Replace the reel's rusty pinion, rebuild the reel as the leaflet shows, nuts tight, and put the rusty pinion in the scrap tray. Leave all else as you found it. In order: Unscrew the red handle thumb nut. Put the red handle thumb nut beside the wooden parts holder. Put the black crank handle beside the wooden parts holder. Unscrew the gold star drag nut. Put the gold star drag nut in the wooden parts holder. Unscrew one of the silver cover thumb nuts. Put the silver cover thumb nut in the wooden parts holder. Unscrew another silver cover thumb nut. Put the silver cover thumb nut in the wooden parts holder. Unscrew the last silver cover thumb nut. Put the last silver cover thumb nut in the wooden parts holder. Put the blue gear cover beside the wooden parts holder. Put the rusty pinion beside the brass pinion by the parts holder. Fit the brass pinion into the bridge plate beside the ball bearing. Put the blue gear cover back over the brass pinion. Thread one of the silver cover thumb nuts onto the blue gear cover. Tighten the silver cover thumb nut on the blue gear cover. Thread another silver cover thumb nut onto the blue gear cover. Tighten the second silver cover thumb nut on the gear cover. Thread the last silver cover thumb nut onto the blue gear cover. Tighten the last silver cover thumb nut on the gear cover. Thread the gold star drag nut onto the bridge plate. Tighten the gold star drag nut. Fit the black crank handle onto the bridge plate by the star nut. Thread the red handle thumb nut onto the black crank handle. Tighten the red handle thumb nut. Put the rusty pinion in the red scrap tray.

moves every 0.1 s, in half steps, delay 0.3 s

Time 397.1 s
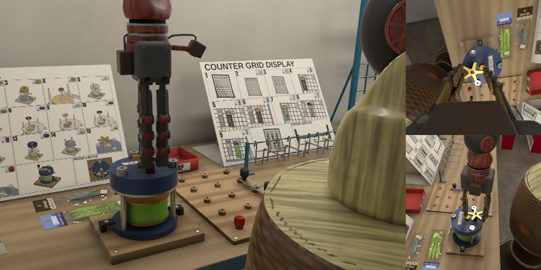C515 R484551412501600500462500593052e536399373

R506498498501618502500
R506498498498616501500
R504498499498616501500
R503498497501618502500
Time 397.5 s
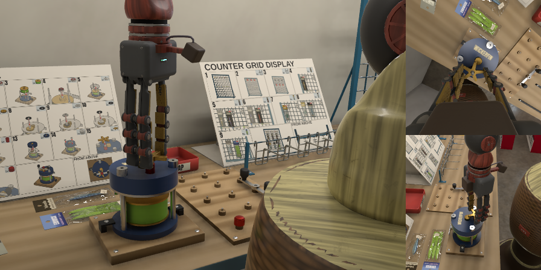C515 R484551412500600500552500585052e536399373

R503498497501618502500
R503498497499618503500
R501498497499618503500
R501498497499618503500
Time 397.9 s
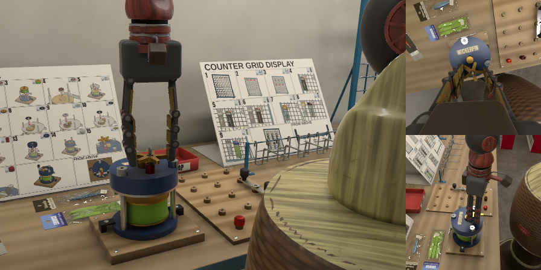C515 R484551412500600500598500519052e537399373

R501498497499618503500
R501498497501618502500
R499498498501618502500
R499498498499618503516
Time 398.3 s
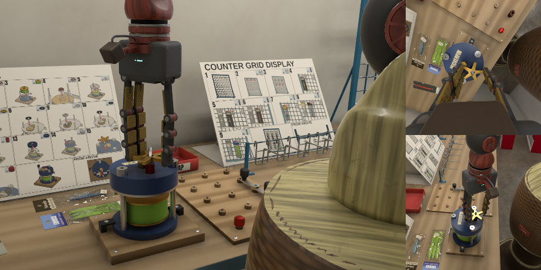C515 R484551412501600500580500440052e536399373

R500498500501618502500
R500498500501610502500
R500498500501570502500
R502496499500528500500
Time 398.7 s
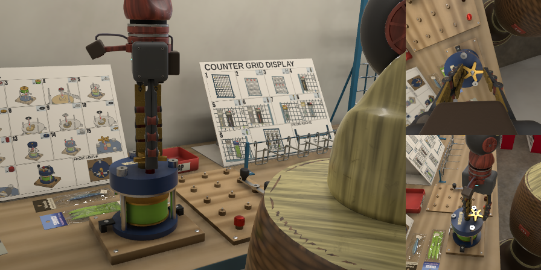C515 R484551411501600500509500400052e536399373

R502496499
hold
hold
hold
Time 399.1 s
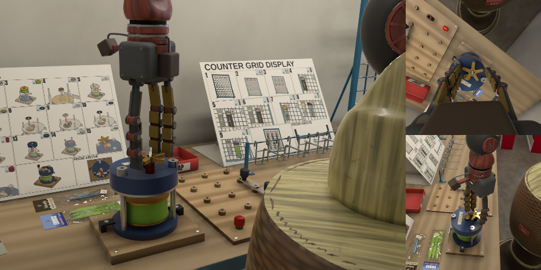C515 R484551411500600500458500409068e536399373

R502498499501456502500
R504498499501412502500
R506498500500388500500
R504496501500388500500
R503496501500388500500
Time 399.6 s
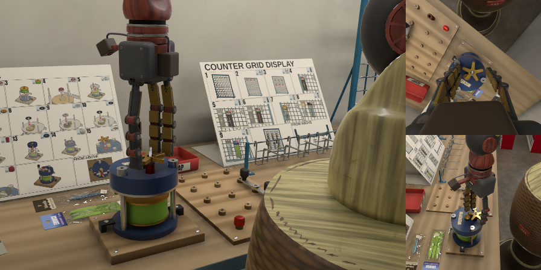C515 R484551411500600500467500405068e536399373

R504496501500388500500
R504498501502386499500
R505498502502386499500
R503498501500386500500
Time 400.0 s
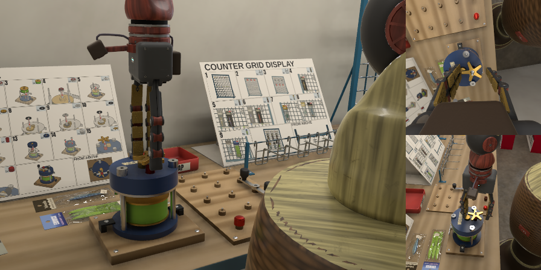C515 R484551411500600500544500410068e536399373

R503496501500388500500
R503496503500388500500
R503498503500388500500
R501498502500388500500
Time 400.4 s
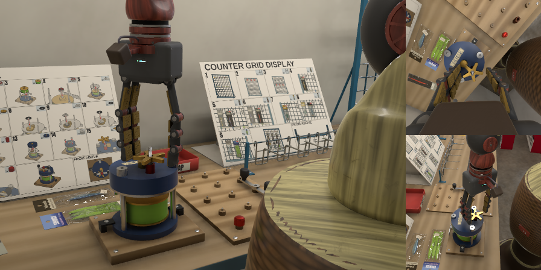C515 R484551412500600500595500470068e536399373

R501498502500388500500
R501496502502386499500
R501498502502386499500
R500498500500388500500
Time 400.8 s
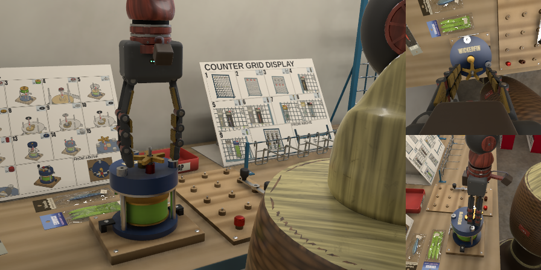C515 R484551412500600500588500547068e536399373

R500498500500388500500
R500496500501388502500
R500496500501388502500
R499498498500388500500
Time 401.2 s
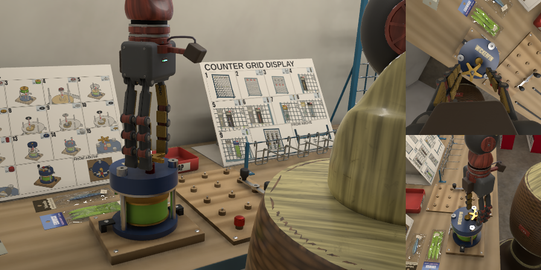C515 R484551412500600500528500596068e536399373

R499498498502386499500
R499498498502386499500
R501496497500388500476
R503496497500388500500
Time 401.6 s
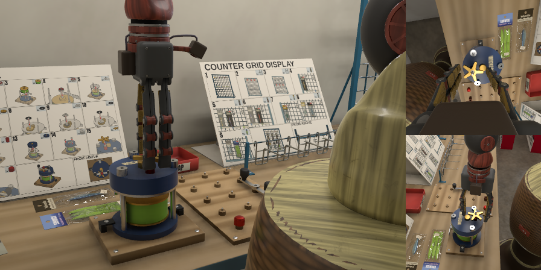C515 R484551412500600500451500587068e536399373

R501498497500394500500
R502498499500432500500
R502498499500472500500
hold
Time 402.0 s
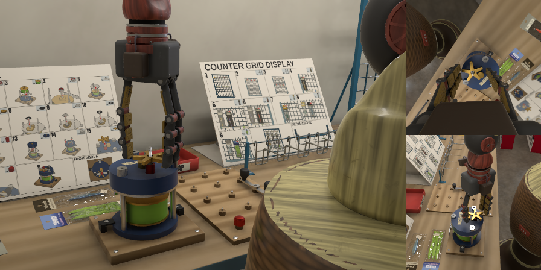C515 R483551412500600500403500525068e536399373

hold
hold
hold
hold
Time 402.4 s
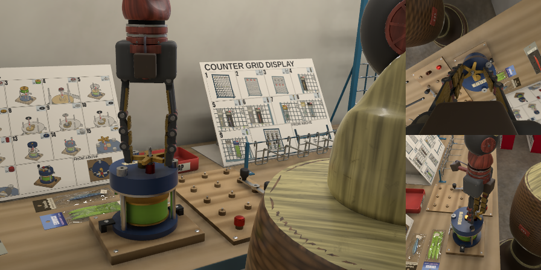C515 R483551412500600500400500494053e536399373

hold
hold
hold
R504498499500546500500
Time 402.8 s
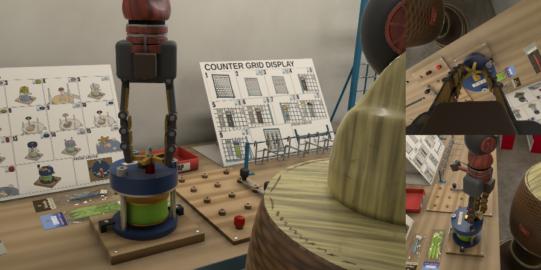C515 R483551412500600500400500495052e536399373

R504498501500590500500
R504498501500612500500
R504498501500614500500
R504498501501614502500
R506498500501614502500
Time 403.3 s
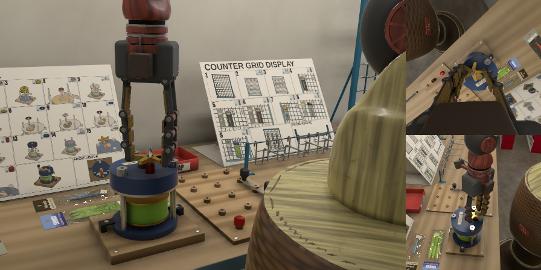C515 R483551412500600500403500524052e536399373

R506498500501612502500
R506498498501612502500
R506498498500614500500
R506498498500614500500
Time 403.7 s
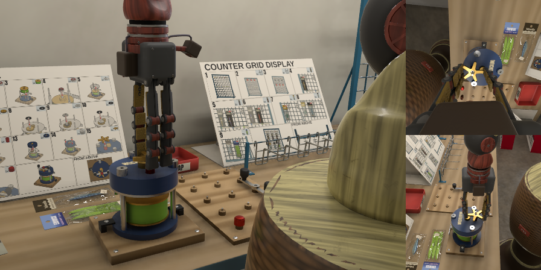C515 R484551412500600500450500586052e536399373

R506498498501614502500
R506498498501612502500
R506498498500612500500
R505498496498614501500
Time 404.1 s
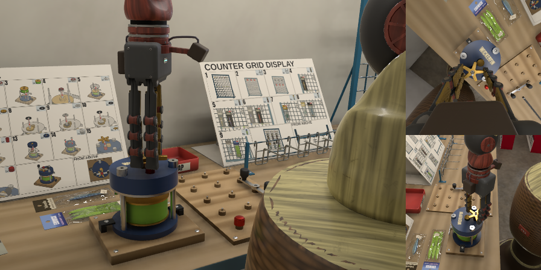C515 R484551412500600500527500596052e536399373

R505498496498614501500
R503498497500614500500
R503498497500612500500
R503498497499612503500
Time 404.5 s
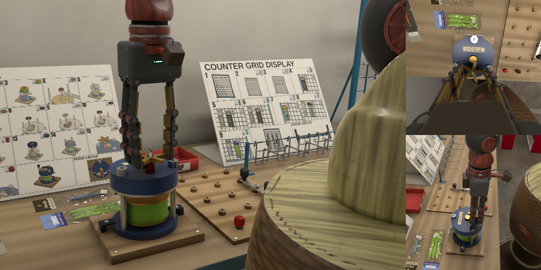C515 R484551412500600500588500548052e536399373

R503498497499614503500
R503498497501614502500
R503498497501614502500
R501498497499612503500
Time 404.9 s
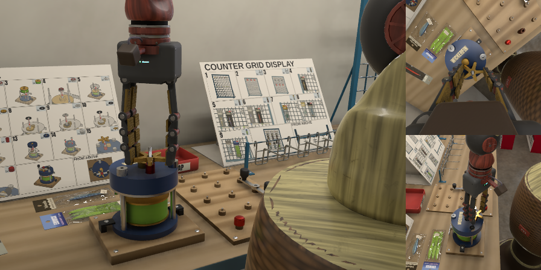C515 R484551412501600500596500471052e536399373

R501498497501612502500
R502498499501614502516
R502498499501614502500
R502498499500606500500
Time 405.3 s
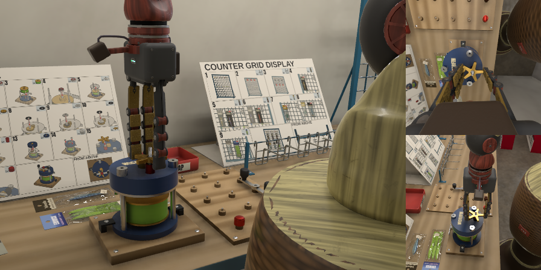C515 R484551411500600500545500411052e536399373

R502496499500568500500
R500496500501528502500
hold
hold
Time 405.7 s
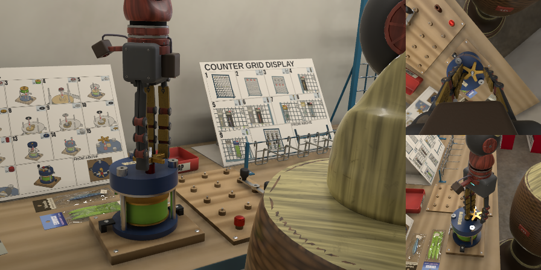C515 R484551411500600500477500403054e536399373

hold
hold
hold
R504498499500456500500
R504498501500410500500
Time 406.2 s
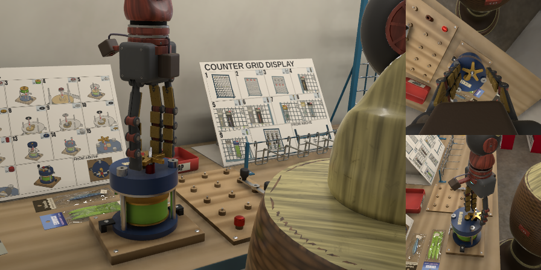C515 R484551411500600500457500409068e536399373

R504496501500388500500
R504496501500388500500
R504496501500386500500
R504498501500386500500
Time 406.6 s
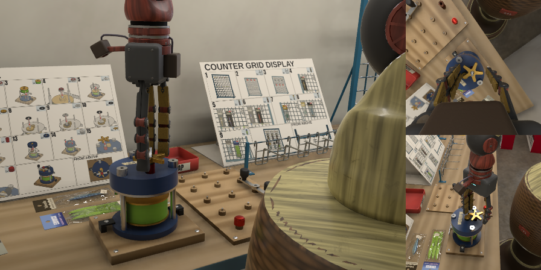C515 R484551411500600500496500400068e536399373

R504498501502386499500
R504498501502386499500
R503496501500386500500
R503496503500388500500
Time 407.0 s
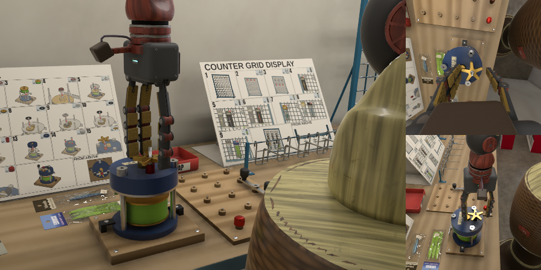C515 R484551411500600500569500427068e536399373

R501498504500388500500
R503498501500388500500
R501498502500386500500
R501496502500386500500
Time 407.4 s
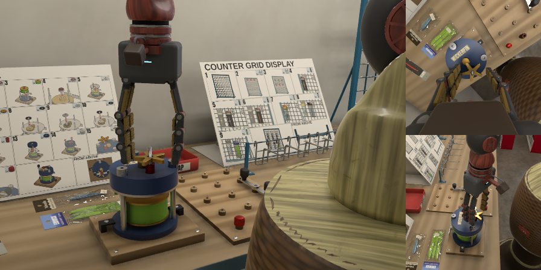C515 R485551412500600500600500499068e536399373

R501498502500388500500
R501498502500388500500
R501498502502386499500
R500496500503386501500
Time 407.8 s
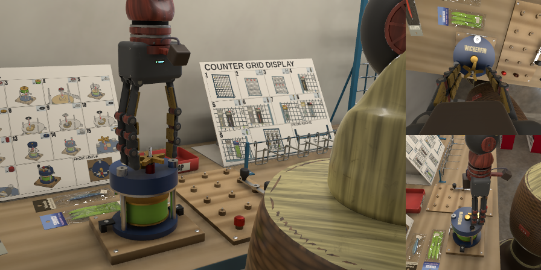C515 R484551412500600500570500571068e536399373

R499496498501386502500
R499498498500388500500
R500498500500388500500
R500498500500386500500
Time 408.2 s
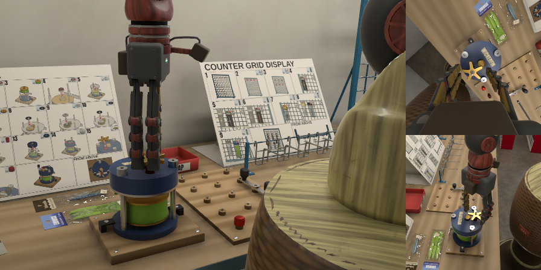C515 R484551412500600500497500600068e536399373

R502496499500386500500
R501496497502386499476
R501498497503388501500
R501498497501396502500
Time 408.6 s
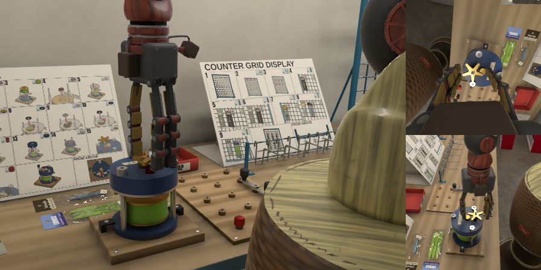C515 R484551412500600500426500567068e536399374

R501498497500432500500
R502496499500472500500
hold
hold
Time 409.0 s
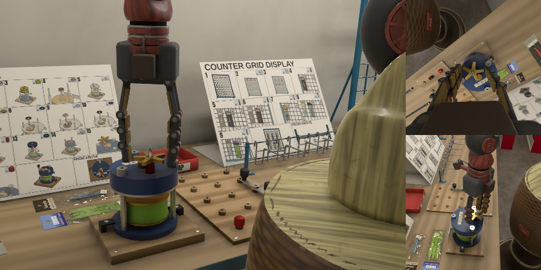C515 R484551412500600500400500499059e536399373

hold
hold
R504498501500544500500
R504498501500590500500
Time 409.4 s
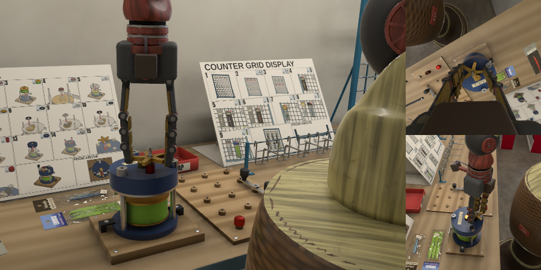C515 R483551412500600500400500493052e536399373

R504498501498614501500
R504498501498614501500
R504498501498614501500
R504498501498614501500
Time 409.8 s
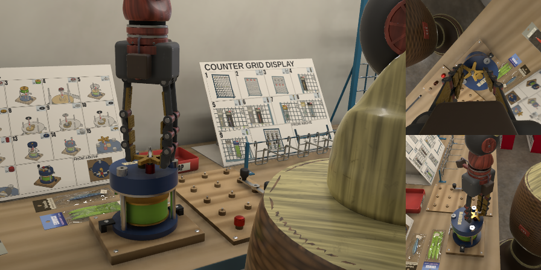C515 R483551412500600500405500532052e536399373

R506498500498616501500
R506498500498614501490
R506498500498614501500
R506498500498614501500
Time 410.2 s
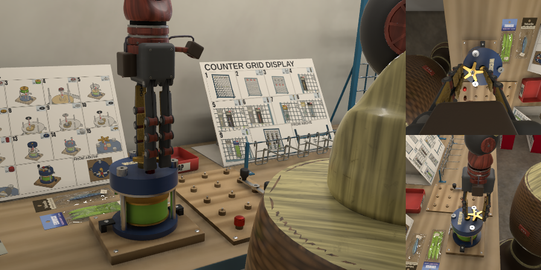C515 R484551412500600500457500590052e536399373

R506498498498614501500
R506498498498614501500
R506498498499614503500
R506498498499614503500
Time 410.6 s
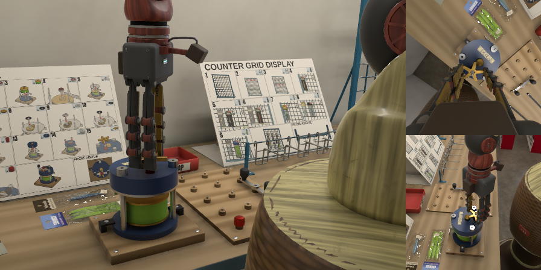C515 R484551412500600500536499593052e536399373

R506498498499614503500
R503498497499614503500
R503498497499614503500
R503498497499614503500
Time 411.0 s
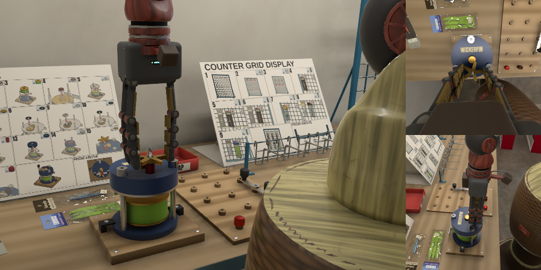C515 R484551412501600500592499539052e536399373

R503498497501612502500
R503498497501612502500
R501498497501614502500
R501498497501614502500
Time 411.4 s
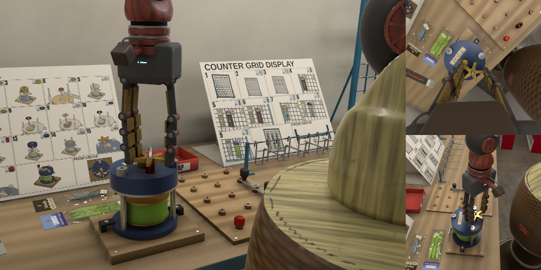C515 R484551412501600500592499461052e536399373

R502498499501614502500
R502498499501614502516
R502498499501614502500
R502498499501606502500
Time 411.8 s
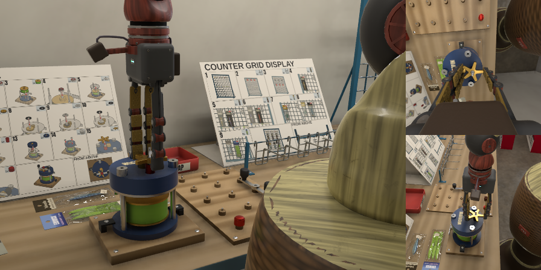C515 R484551411501600500545499411052e536399373

R502498499500568500500
R502498499500528500500
hold
hold
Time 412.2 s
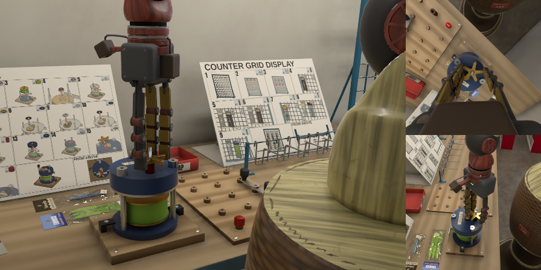C515 R484551411500600500462500408054e536399373

hold
R503496501
hold
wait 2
R504498499501456502500
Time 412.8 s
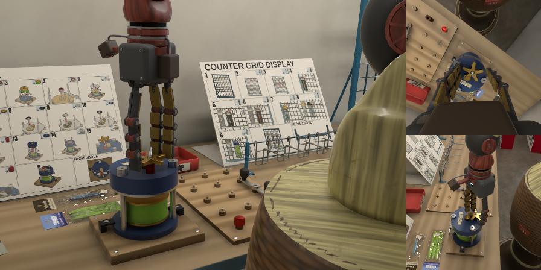C515 R484552411500600500457500410068e535399374

R504498499503412501500
R504496499502390499500
R504496499500390500500
R504498501500390500500
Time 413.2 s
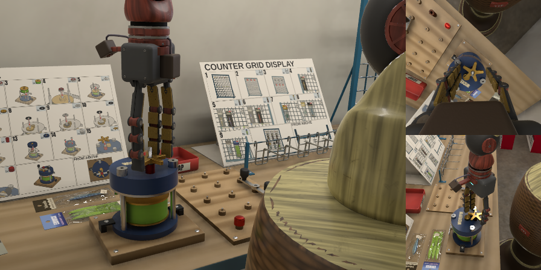C515 R484551411500600500475500403068e536399373

R505498502500390500500
R504498501500388500500
R504496501500388500500
R504498501502390499500
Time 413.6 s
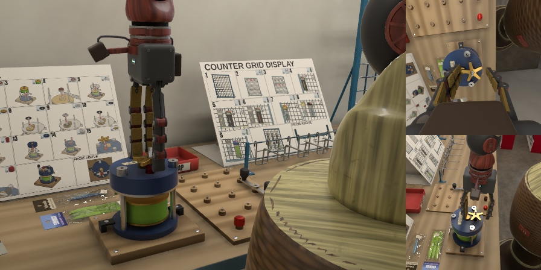C515 R484551411500600500551500414068e536399373

R503496503502390499500
R503498501500390500500
R501498504500388500500
R501498502500388500500
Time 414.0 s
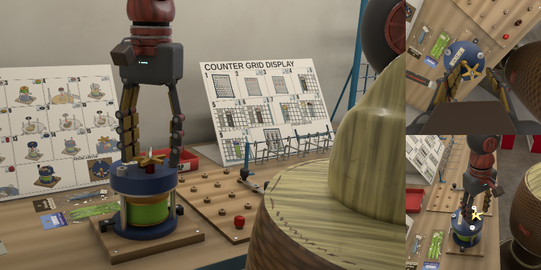C515 R485551412500600500597500475068e536399373

R501496502500390500500
R501496502500390500500
R501498502502390499500
R501498502502390499500
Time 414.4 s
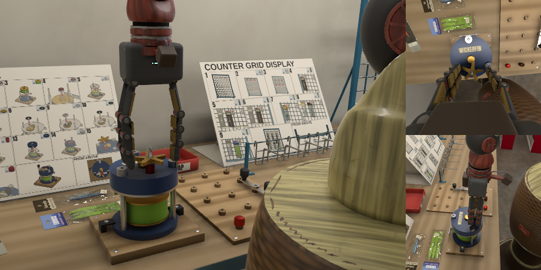C515 R485551412500600500586500551068e536399374

R500498500500390500500
R500496500500388500500
R500496500500388500500
R499496498501390502500
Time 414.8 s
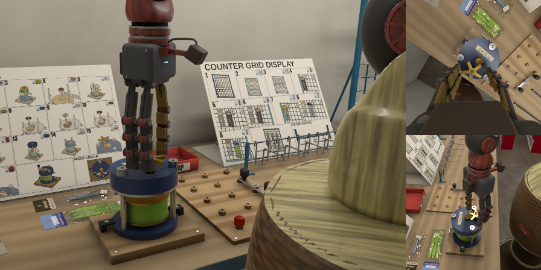C515 R484551412500600500534500594068e536399374

R499498498501390502500
R501498497500390500500
R501498497502388499476
R501498497502388499500
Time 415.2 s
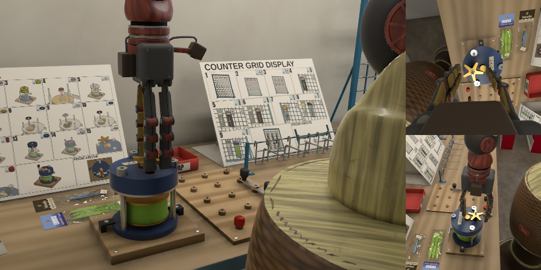C515 R484551412500600500449500586068e536399374

R501496497500396500500
R502496499500434500500
R502496499500474500500
R502498499
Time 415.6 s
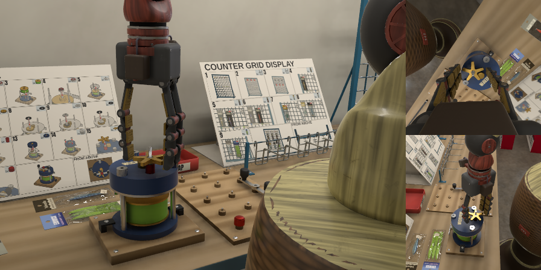C515 R484552412500600500406500534068e535399374

hold
hold
hold
R504498501498544501500
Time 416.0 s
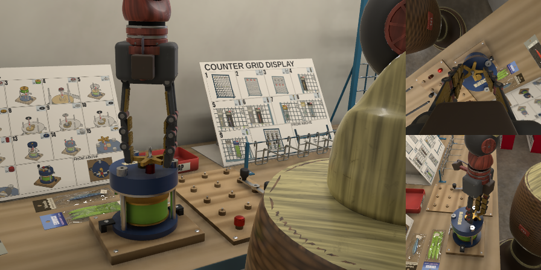C515 R483551412500600500400500504052e535399373

R504498501498588501500
R504498501500610500500
R504498501500612500500
R506498500498612501500
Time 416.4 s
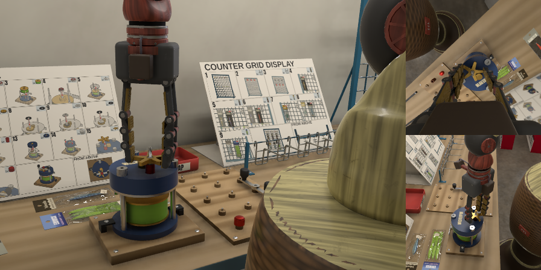C515 R483551412500600500403500523052e535399373

R506498500498612501500
R506498500500612500500
R506498500500612500500
R506498500498612501500
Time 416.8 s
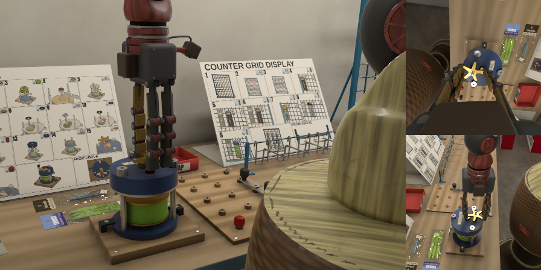C515 R484551412500600500448500585052e536399374

R506498500498610501500
R506498498498610501500
R506498498498612501500
R506498498499612503500
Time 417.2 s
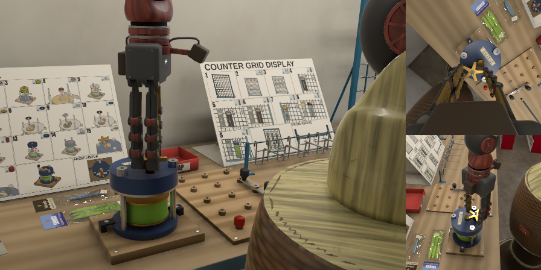C515 R484551412500600500524500597052e536399374

R506498498499612503500
R506498498499612503500
R506498498499612503500
R504498499501610502500
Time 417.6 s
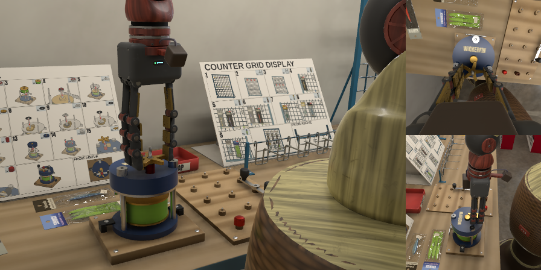C515 R484551412501600500585499553052e536399374

R504498499500610500500
R504498499499612503500
R504498499501612502500
R504498499500612500500
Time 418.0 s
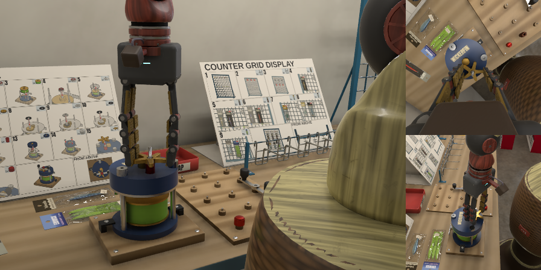C515 R484551412500600500599500487052e536399373

R504498499500612500500
R504498499500612500500
R504498499500612500516
R504498499500612500500
